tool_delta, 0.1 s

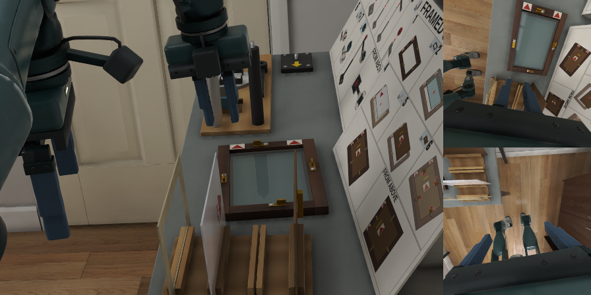R -190 362 612, 0 100 0, 11 0 -99, 110. L -40 446 939, 9 100 0, 99 -9 -6, 25. Base. Camera 1415, -4 47 88, 100 9 0

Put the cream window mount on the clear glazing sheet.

R500500500 L453476494505500501500
